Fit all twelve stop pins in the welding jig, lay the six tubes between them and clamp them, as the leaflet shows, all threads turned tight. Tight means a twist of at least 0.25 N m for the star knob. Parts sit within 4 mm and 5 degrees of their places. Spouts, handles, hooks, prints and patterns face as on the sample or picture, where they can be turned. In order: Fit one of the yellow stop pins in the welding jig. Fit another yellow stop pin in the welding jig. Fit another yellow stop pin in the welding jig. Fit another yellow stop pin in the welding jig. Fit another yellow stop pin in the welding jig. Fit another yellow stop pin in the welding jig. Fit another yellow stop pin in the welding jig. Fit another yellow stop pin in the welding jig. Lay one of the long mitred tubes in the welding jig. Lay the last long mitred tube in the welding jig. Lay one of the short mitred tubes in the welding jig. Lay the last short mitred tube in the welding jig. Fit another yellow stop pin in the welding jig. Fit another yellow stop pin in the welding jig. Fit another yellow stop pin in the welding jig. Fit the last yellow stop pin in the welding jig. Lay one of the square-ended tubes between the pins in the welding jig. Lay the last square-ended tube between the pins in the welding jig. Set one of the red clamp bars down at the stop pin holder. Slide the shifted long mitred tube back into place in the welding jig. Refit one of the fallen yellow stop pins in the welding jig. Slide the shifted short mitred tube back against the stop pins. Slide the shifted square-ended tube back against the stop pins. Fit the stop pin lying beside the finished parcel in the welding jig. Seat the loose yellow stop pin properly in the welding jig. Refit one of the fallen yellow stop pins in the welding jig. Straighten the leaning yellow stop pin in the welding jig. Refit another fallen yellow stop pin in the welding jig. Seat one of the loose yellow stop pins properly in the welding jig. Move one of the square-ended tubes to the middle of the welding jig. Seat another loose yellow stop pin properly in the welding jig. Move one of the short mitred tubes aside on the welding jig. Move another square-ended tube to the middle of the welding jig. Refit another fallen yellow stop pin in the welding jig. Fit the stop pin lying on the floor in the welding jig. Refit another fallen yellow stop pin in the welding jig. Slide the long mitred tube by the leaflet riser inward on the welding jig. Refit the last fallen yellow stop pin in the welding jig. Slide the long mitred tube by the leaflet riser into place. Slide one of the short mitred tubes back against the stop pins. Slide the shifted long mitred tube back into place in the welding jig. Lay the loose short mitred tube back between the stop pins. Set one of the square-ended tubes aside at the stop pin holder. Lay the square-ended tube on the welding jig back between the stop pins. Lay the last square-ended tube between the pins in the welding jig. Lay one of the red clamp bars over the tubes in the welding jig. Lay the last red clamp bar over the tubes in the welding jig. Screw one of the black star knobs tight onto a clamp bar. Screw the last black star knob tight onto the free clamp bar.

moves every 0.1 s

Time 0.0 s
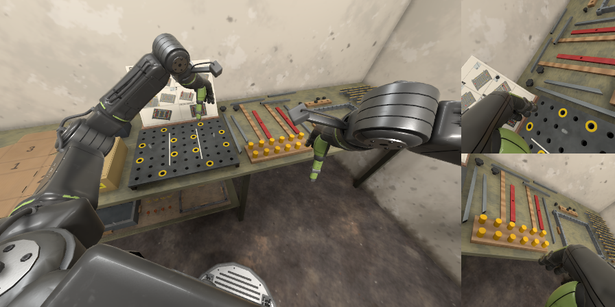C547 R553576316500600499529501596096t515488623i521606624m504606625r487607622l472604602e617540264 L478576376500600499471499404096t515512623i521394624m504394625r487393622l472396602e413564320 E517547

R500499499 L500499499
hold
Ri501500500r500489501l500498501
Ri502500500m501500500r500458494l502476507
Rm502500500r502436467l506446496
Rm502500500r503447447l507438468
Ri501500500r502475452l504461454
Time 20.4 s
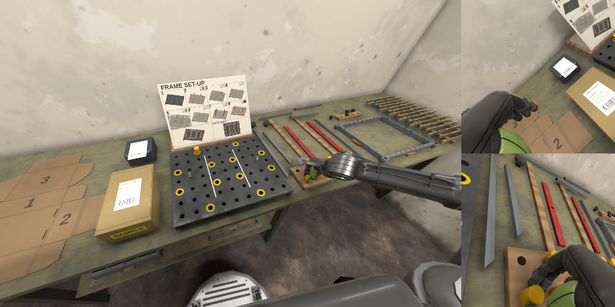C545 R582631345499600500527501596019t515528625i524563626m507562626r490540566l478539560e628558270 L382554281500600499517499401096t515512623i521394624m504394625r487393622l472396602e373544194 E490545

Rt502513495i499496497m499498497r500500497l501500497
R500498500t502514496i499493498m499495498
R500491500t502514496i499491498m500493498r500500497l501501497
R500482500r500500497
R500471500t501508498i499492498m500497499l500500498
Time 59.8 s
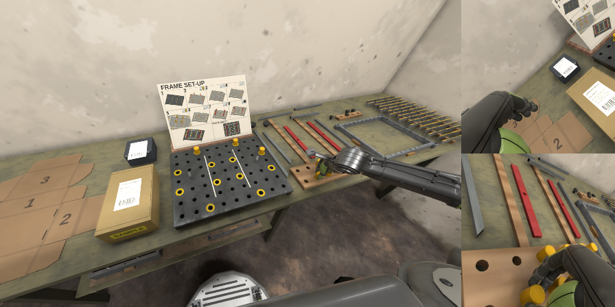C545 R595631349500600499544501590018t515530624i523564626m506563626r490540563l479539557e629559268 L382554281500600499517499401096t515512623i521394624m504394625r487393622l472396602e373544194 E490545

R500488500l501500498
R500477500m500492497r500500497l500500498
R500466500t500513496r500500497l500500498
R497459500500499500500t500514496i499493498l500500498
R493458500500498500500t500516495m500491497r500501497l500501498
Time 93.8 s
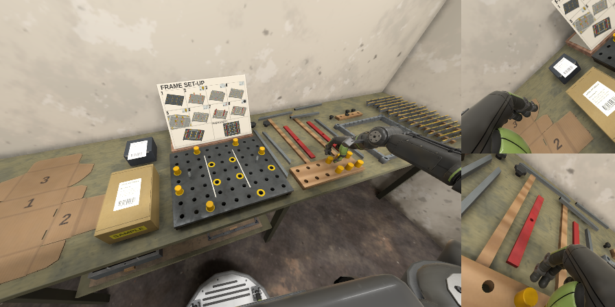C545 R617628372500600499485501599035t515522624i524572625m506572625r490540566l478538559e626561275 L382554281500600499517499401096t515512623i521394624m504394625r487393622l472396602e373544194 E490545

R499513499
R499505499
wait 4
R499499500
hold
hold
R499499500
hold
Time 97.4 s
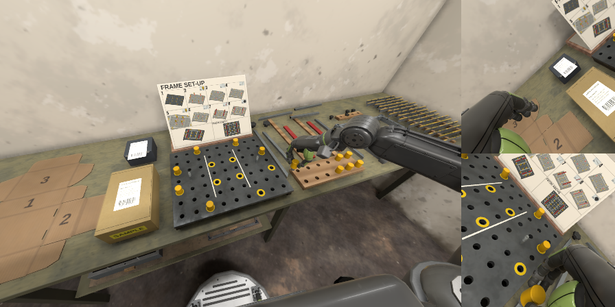C545 R560606344500600499441501581017t515531624i524562625m505563625r490543556l478542551e628557271 L382554281500600499517499401096t515512623i521394624m504394625r487393622l472396602e373544194 E490545

R453499476500489500500e493503518
R453499476500489500500e491503522
R453502476499489501500
R456506478500489501500
R468517483500492500500
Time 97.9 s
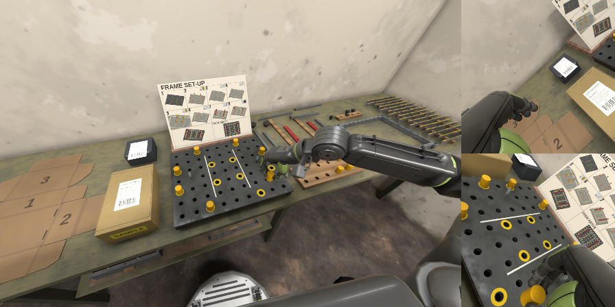C545 R533608330500600500425500566017t515531624i524562625m505563625r490543556l478542551e623560283 L382554281500600499517499401096t515512623i521394624m504394625r487393622l472396602e373544193 E490545

R480526489500495500500
R491527495
R498520498
R501510499
hold
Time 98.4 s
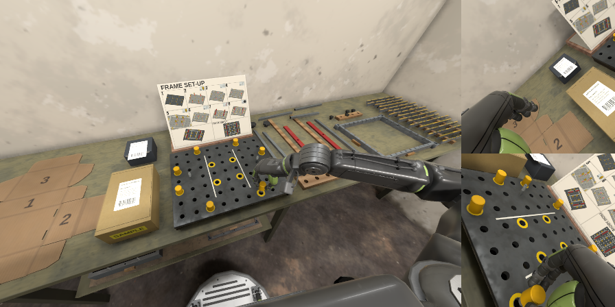C545 R530619328500600499423500564017t515531624i524562625m505563625r490543556l478542551e620565286 L382554281500600499517499401096t515512623i521394624m504394625r487393622l472396602e373544193 E490545

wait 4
R501499501
hold
R501499500
hold
hold
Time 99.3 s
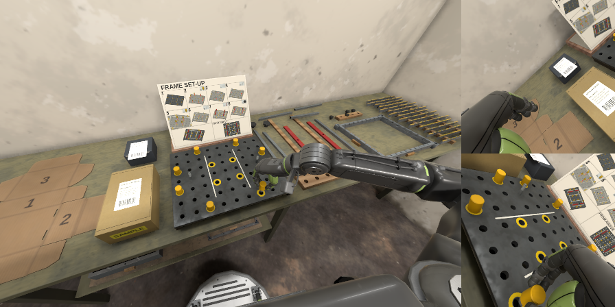C545 R530619328500600499423500564017t515531624i524562625m505563625r490543556l478542551e620564286 L382554281500600499517499401096t515512623i521394624m504394625r487393622l472396602e373544193 E490545

R501503499
R500506498
R500506498
R500506499
R501508499
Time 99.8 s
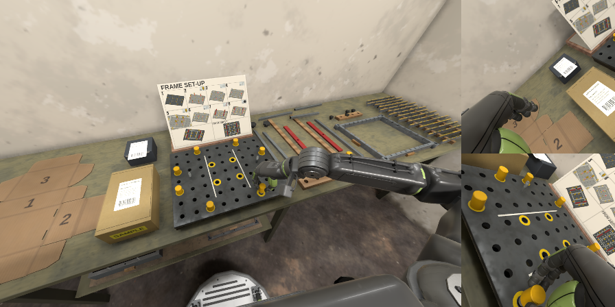C545 R530622328500600499423500564017t515531624i524562625m505563625r490543556l478542551e620566286 L382554281500600499517499401096t515512623i521394624m504394625r487393622l472396602e373544193 E490545

R501510499
R501509500
R501508500
R500505499i498492498m501493498
hold
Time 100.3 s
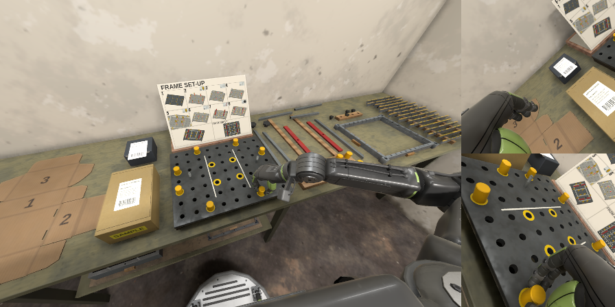C545 R530627328500600499423500564017t514531624i524562625m506564625r490543556l478542551e620567286 L382554281500600499517499401096t515512623i521394624m504394625r487393622l472396602e373544193 E490545

hold
hold
Rt501507498i499496499m500496499
Rt501500500i500500499m499500500
Rt500498500i500502500m500502500
Rt500496500i500504500m500504500
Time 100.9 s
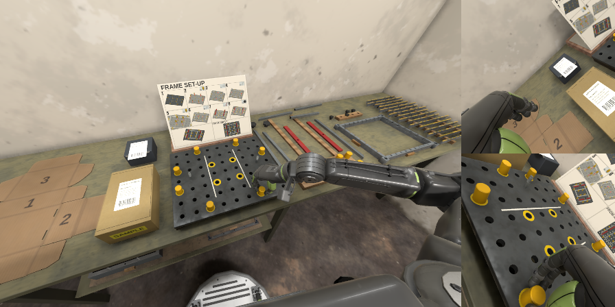C545 R530626328500600499423500564019t514529624i523563625m506564626r490543556l478542551e620567286 L382554281500600499517499401096t515512623i521394624m504394625r487393622l472396602e373544193 E490545

Rt500493500i500509500m500508499r500499502l500499501
Rt501493500r500497503l501497503
Rt501496500i500505500m500504500r500498506l500499504
Rr500499504l501498504
R501495500r500500503l501499506
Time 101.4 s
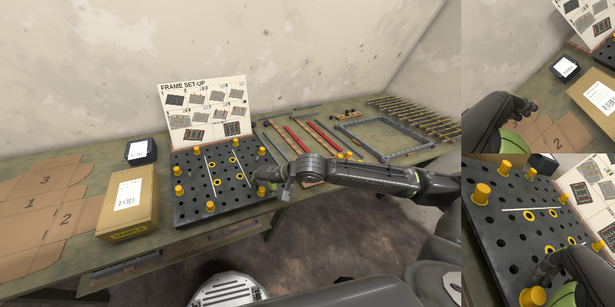C545 R530626328500600499423500564035t515522624i524572625m506572625r490540560l478540554e620567286 L382554281500600499517499401096t515512623i521394624m504394625r487393622l472396602e373544193 E490545

R501488500r500500502
R504478501r500500502
R509468503500501500500r500500502
R522471507500504500500r500500502
R538484512500507500500r500500502
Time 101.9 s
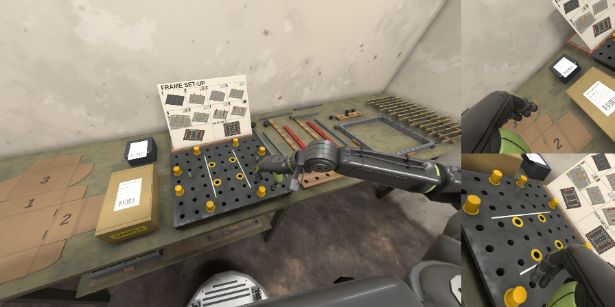C545 R533616329500600500424500565035t515522624i524572625m506572625r490540564l479539559e623562282 L382554281500600499517499401096t515512623i521394624m504394625r487393622l472396602e373544193 E490545

R549495516500508500500r500500502
R553499517500508500500
R553500517500509500500
R552500517500509500500
R551500517500509500500
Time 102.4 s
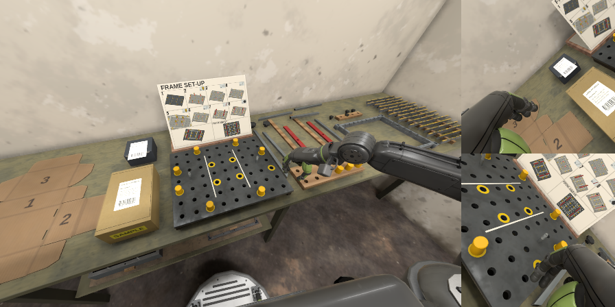C545 R561614338500600500436500577035t515522624i523572625m506572625r490540566l479539559e629556266 L382554281500600499517499401096t515512623i521394624m504394625r487393622l472396602e373544194 E490545

R551500517500509500500
R551500517500509500500
R551499517500509500500
R551499517500508499500
R552500517500508499500
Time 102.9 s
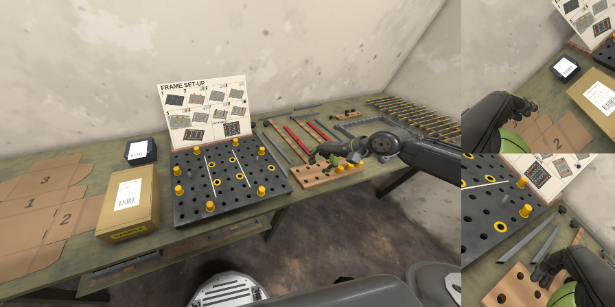C545 R589614347500600500449500586035t515522624i523572625m506572625r490540566l479539559e631553259 L382554281500600499517499401096t515512623i521394624m504394625r487393622l472396602e373544193 E490545

R551500517500509500500
R551499517500509500500
R549502517500508500500
R544507515500508499500
R534514512500506499500
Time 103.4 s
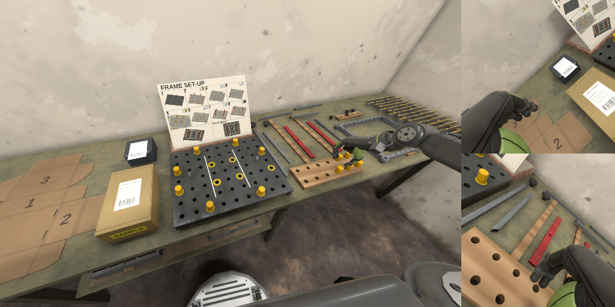C545 R615615356499600499463500593035t515522624i523572625m506572625r490540566l479539559e631553261 L382554281500600499517499401096t515512623i521394624m504394625r487393622l472396602e373544193 E490545

R521521507500504500500
R511525503
R504526501
R500523500
R499519500
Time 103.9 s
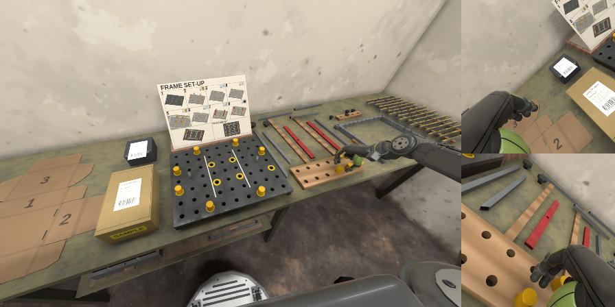C545 R621627357499600499467500594035t515522624i523572625m506572625r490540566l479539559e630556265 L382554281500600499517499401096t515512623i521394624m504394625r487393622l472396602e373544193 E490545

R499512500
hold
R500500500
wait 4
R499499500
hold
R499499500
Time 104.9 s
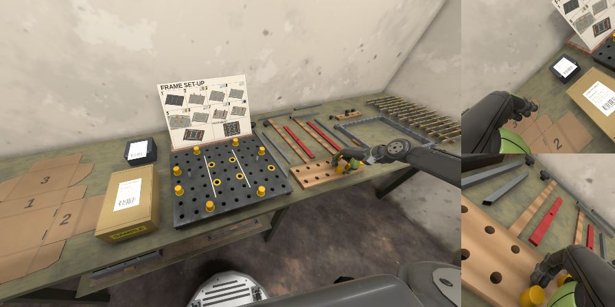C545 R621631358499600499467500594035t515522624i523572625m506572625r490540566l479539559e629557266 L382554281500600499517499401096t515512623i521394624m504394625r487393622l472396602e373544193 E490545

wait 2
Rt500505500i500494500m500494500
Rt500511500i500488500m500488500
Rm500488500
Rt500501500i500499500m500499500
Rt501504498i499500499m500500498r500500499l500500499
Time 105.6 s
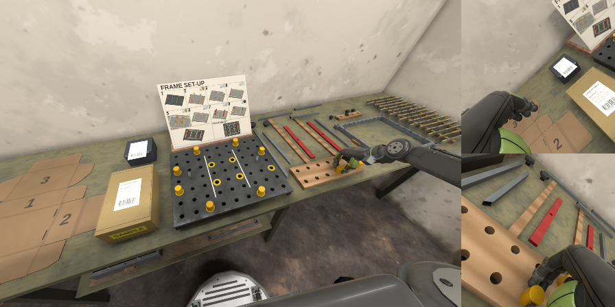C545 R621631358499600500467500594020t515528625i524563626m506563626r490540566l479539559e629557266 L382554281500600499517499401096t515512623i521394624m504394625r487393622l472396602e373544193 E490545

Rt501511496i499497498m500497497r500500497l500500498
R499498500t502515496i499494498m500494497l501500497
R499491500t501512497r500500497
R500482500t501513497i499492498m500492498r500500497l501501497
R500470500i499491498
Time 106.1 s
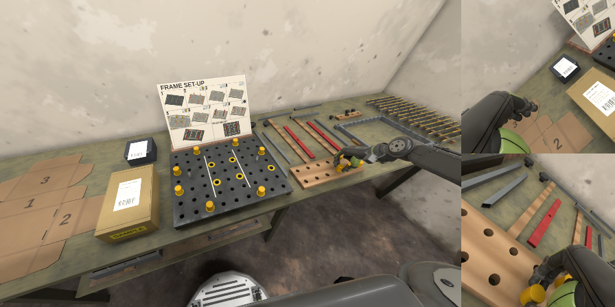C545 R621628357499600499467500594018t515531623i523564625m506564625r490540562l479539556e630556264 L382554281500600499517499401096t515512623i521394624m504394625r487393622l472396602e373544193 E490545

R498462500t501514496r500500497l500500498
R493458500r500501497l500500498
R485459499
R471469500
R459479501r500501498l500501498
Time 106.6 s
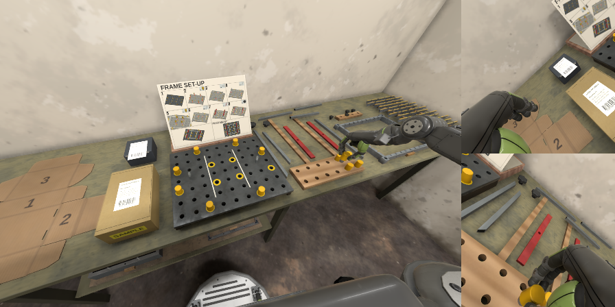C545 R615609358499600500467500594018t515530624i524563625m506563625r490541558l479540553e631553262 L382554281500600499517499401096t515512623i521394624m504394625r487393622l472396602e373544194 E490545

R449489502
R446495502500501500500
R444499502r499501499l500501499
R445499501
R445499501
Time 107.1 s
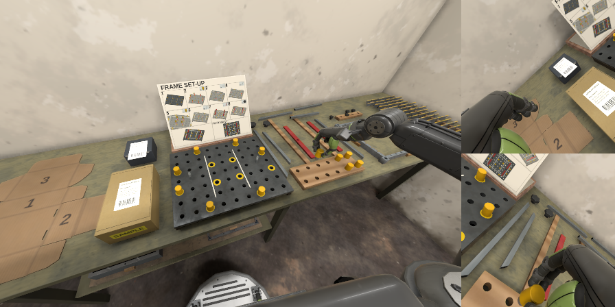C545 R590607358500600499468501595018t515530624i524563625m506563625r490542556l478541551e629556268 L382554281500600499517499401096t515512623i521394624m504394625r487393622l472396602e373544193 E490545

R445499501
R445499501e487510529
R445499501e484508532
R448501501
R451506501
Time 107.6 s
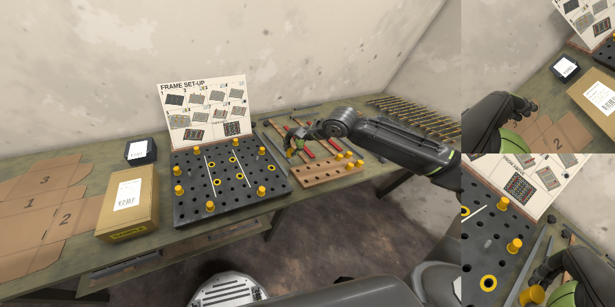C545 R558607359500600499468501595018t515530624i524563625m506563625r490542556l478541551e621562284 L382554281500600499517499401096t515512623i521394624m504394625r487393622l472396602e373544194 E490545

R462517500
R476527500500501500500
R490527500
R498520499
R501510499
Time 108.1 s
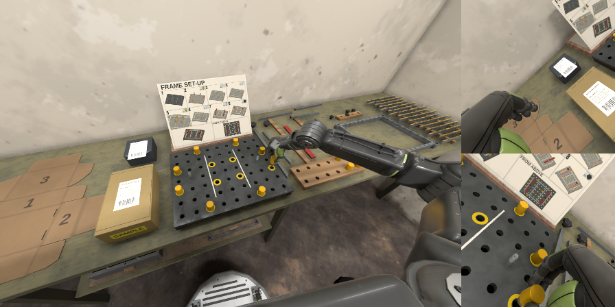C545 R546618360500600499469501595018t515530624i524563625m506563625r490542556l478541551e616568291 L382554281500600499517499401096t515512623i521394624m504394625r487393622l472396602e373544193 E490545

R501502499
hold
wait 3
R501499499
R502499499
hold
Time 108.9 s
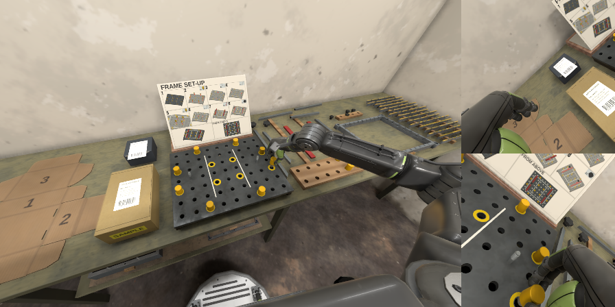C545 R546619359500600499468501595018t515530624i524563625m506563625r490542556l478541551e616568291 L382554281500600499517499401096t515512623i521394624m504394625r487393622l472396602e373544193 E490545

hold
hold
R500502500
R501505500
R501506499
R501506499
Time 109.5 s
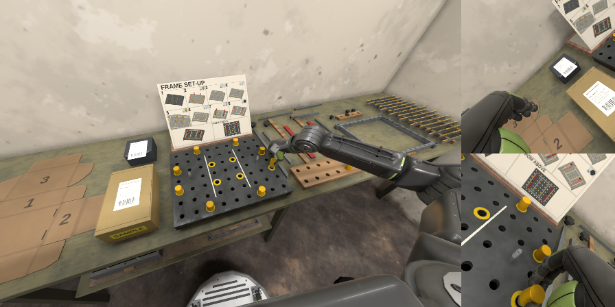C545 R546621359500600499468501595018t515530624i524563625m506563625r490542556l478541551e616569290 L382554281500600499517499401096t515512623i521394624m504394625r487393622l472396602e373544193 E490545

R500507500
R500509500
R501509499
R501508499
hold
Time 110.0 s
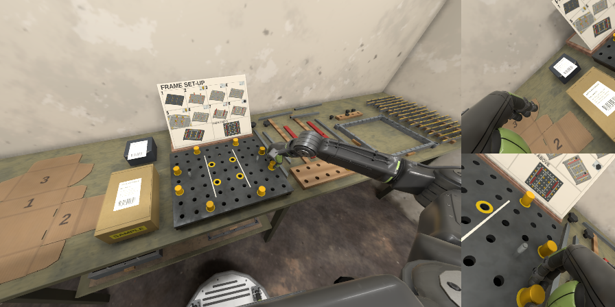C545 R547626359500600499468501595018t515530624i524563625m506563625r490542556l478541551e616571290 L382554281500600499517499401096t515512623i521394624m504394625r487393622l472396602e373544193 E490545

R500501499
hold
hold
Rt500511497i499494498m500495498r500501500
Rt500504499i500498499m500498499
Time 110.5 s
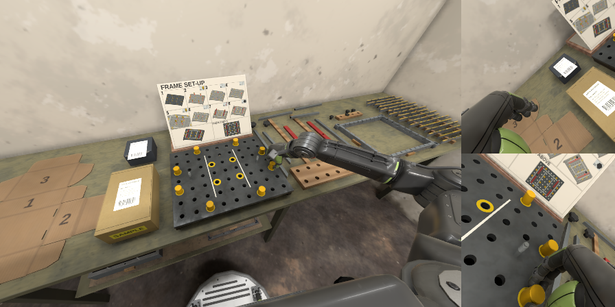C545 R546627359500600499468501595018t515530624i524563625m507563625r490542556l478541551e615571290 L382554281500600499517499401096t515512623i521394624m504394625r487393622l472396602e373544194 E490545

Rt500499500i500501500m500501500r500499500
Rt500497500i500503500m500503500r500499500
Rt500495500i500505500m500505500
hold
Rt500498500i500504500m500504500r500500502l500499501
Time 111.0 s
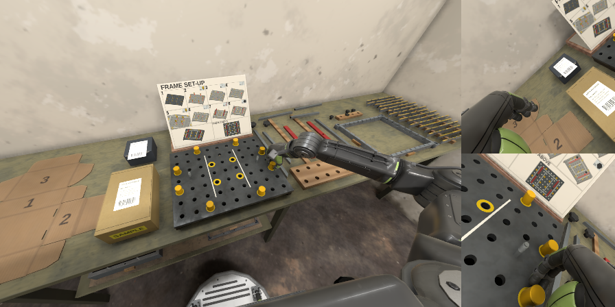C545 R546627359500600499468501595027t515525624i524567625m507568625r490542556l478541551e615571290 L382554281500600499517499401096t515512623i521394624m504394625r487393622l472396602e373544194 E490545

Rt500499500r500500504l500499503
R501498500r500499503l501497504
R501493500r500499506l501499505
R501485500r500499505
R500473499l501500503
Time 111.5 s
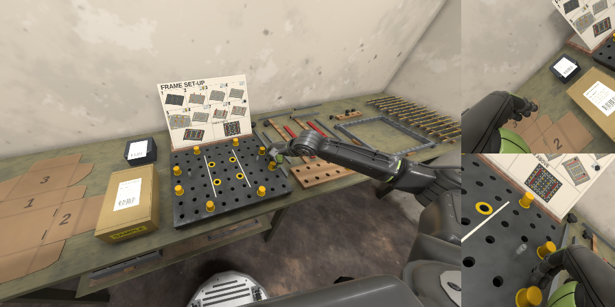C545 R546624359500600499468501595030t515524624i524570625m507570625r490540563l479539556e616570290 L382554281500600499517499401096t515512623i521394624m504394625r487393622l472396602e373544193 E490545

R501465499501498499500r500500502l500500502
R503468497504494497500r500500502l500500502
R505476495507490495500
R506487493508488494500
R505496494508488494500
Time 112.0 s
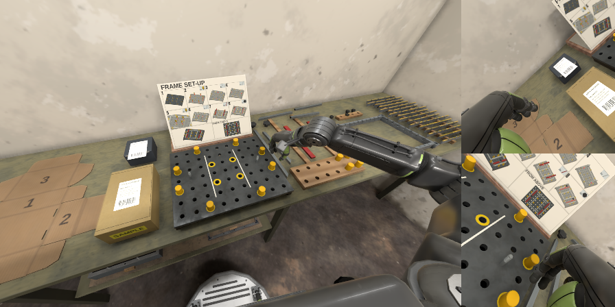C545 R548610358506599508457495590030t515524624i524570625m507570625r490540566l478539559e619565288 L382554281500600499517499401096t515512623i521394624m504394625r487393622l472396602e373544194 E490545

R504500495506491496500
R503501497504495498500
R502500499501498499500
hold
R500499500
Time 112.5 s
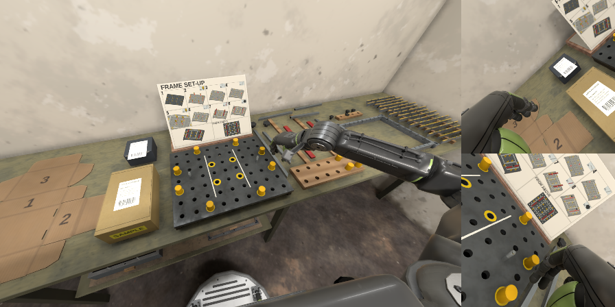C545 R550610357509598515448492585030t515524624i524570625m507570625r490540566l478539559e620565285 L382553281500600499517499401096t515512623i521394624m504394625r487393622l472396602e373544194 E490545

hold
hold
B499495505
B498487513
B498478522
B497469530
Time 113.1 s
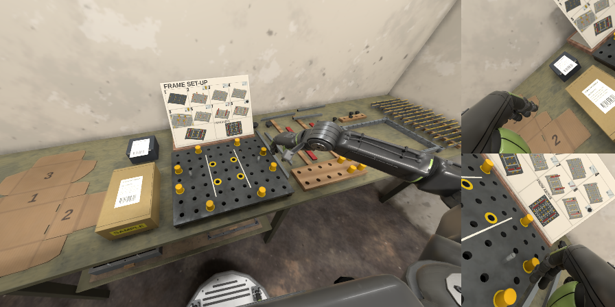C545 R550610357509598515448492585030t515524624i524570625m507570625r490540566l478539559e622565285 L383554281501600499517499401096t515512623i521394624m504394625r487393622l472396602e375544194 E490545

B496460539
B495454546
B495448552
B495443557
B495438561
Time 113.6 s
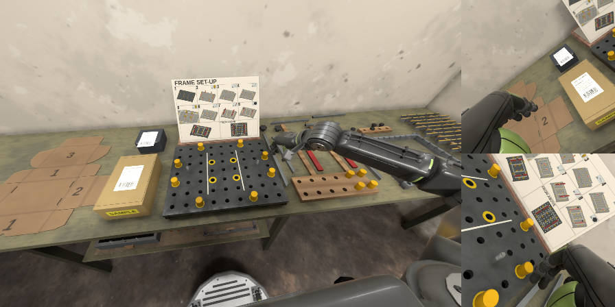C545 R550610357509598515448492585030t515524624i524570625m507570625r490540566l478539559e621565285 L383554281501600499517499401096t515512623i521394624m504394625r487393622l472396602e374544194 E490545

B495436564
B495434565
B495433567
B495435564
B495437563
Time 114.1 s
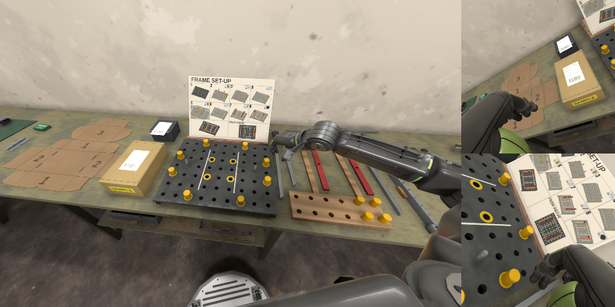C545 R549610357509598515448492585030t515524624i524570625m507570625r490540566l478539559e622565289 L382553281500600499517499401096t515512623i521394624m504394625r487393622l472396602e377544191 E490545

B496442558
B496447553
B496453546
B496459541
B496467533
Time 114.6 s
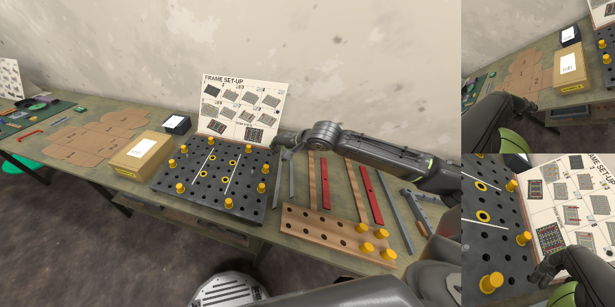C545 R549610357509599515448492585030t515524624i524570625m507570625r490540566l478539559e620565285 L382553281500600499517499401096t515512623i521394624m504394625r487393622l472396602e373544194 E490545

B497476524
B498485515
hold
hold
hold
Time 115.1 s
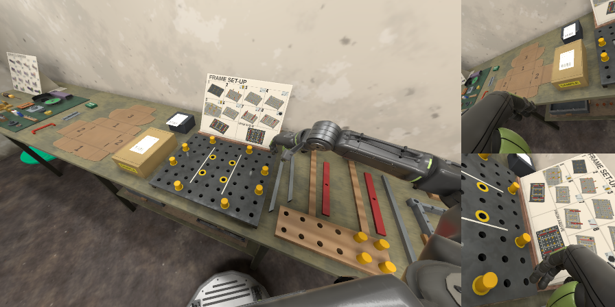C545 R549610357509599515448492585030t515524624i524570625m507570625r490540566l478539559e620565285 L382553281500600499517499401096t515512623i521394624m504394625r487393622l472396602e373544193 E490545

hold
hold
hold
R503501499502498499500t501502500i500499500m500499500
R503502497504495498500t501508499i499496499m500496499r500500498l501500499
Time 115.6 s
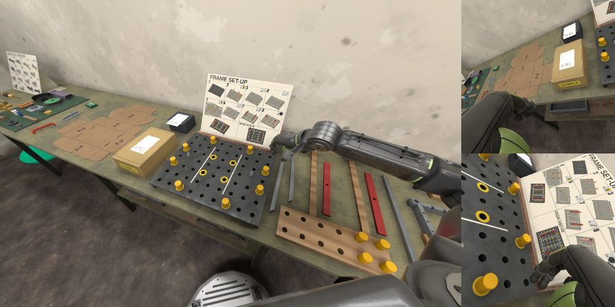C545 R550611357509598516447491584030t515525624i524570625m507570625r490540566l478539559e620565285 L382553281500600499517499401096t515512623i521394624m504394625r487393622l472396602e373544194 E490545

R505504495507491497500t501503500i500499500m500498500r501500500l501500500
R508507493509487496500t501508499i499496500m500496499r500500498l500500499
R510509492511485496500t499496501i500501501m500501501r500500501l500500501
R510509492512485497500
R510512493512485497500
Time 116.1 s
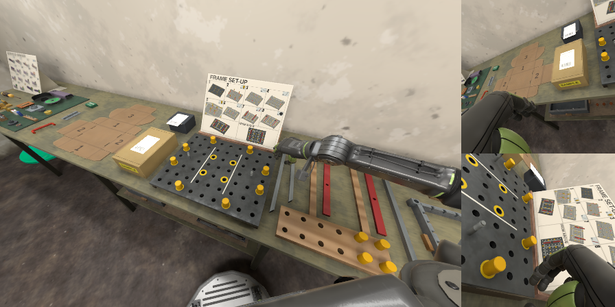C545 R554614355510593535429482568025t515528624i523567626m507567625r490540565l479539559e626562276 L382554281500600499517499401096t515512623i521394624m504394625r487393622l472396602e373544194 E490545

R510517493512485498500
R509526495510487499500t500499500
R507533495508490499500
R504531497505494500500
R501523498502497500500
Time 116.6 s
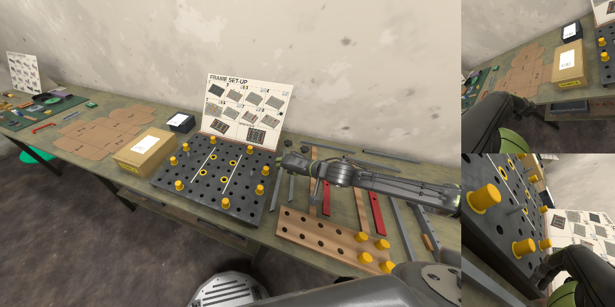C545 R557626352504586551416475549028t515525624i523568626m507568626r490540566l479539559e628563270 L382553281500600499517499401096t515512623i521394624m504394625r487393622l472396602e373544194 E490545

R500512500
hold
hold
hold
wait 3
R499499501
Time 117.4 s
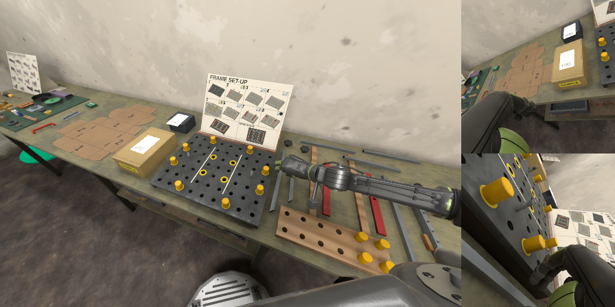C545 R557631352503586552416474547028t515525624i523568626m507568626r490540566l479539559e628565270 L382553281500600499517499401096t515512623i521394624m504394625r487393622l472396602e373544194 E490545

hold
R500500500
hold
hold
R500503500
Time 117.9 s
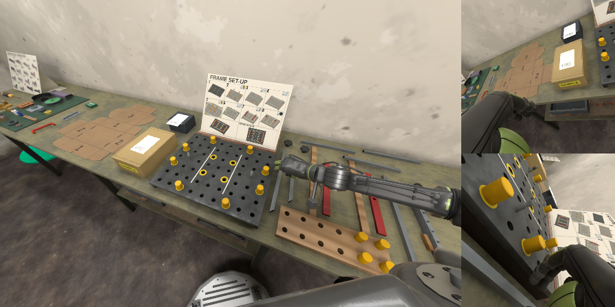C545 R557631353503586552416474547028t515525624i523568626m507568626r490540566l479539559e627565270 L382553281500600499517499401096t515512623i521394624m504394625r487393622l472396602e373544194 E490545

R500507499
R500511499
R500514500
R500513500
R501509500
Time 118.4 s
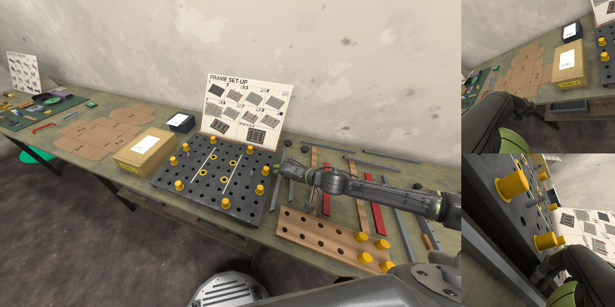C545 R557637352503586552416474547028t515525624i523568626m507568626r490540566l479539559e627568271 L382553281500600499517499401096t515512623i521394624m504394625r487393622l472396602e373544194 E490545

R504504499
R506502497
R508501497
R508500497
R506500499499499497500t501497501
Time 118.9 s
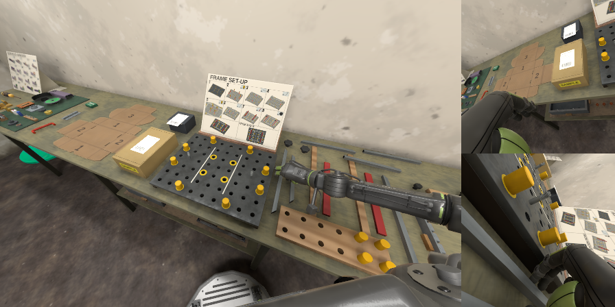C545 R560638351503586552416474547027t514527624i523569626m507568626r490540566l479539559e628568269 L382554281500600499517499401096t515512623i521394624m504394625r487393622l472396602e373544194 E490545

R503499501497497493500i500498499
R501498502496495490500
R500497502495494488500t501498500
R499497503493494489500t500500499
R498498503490494492500i501499500
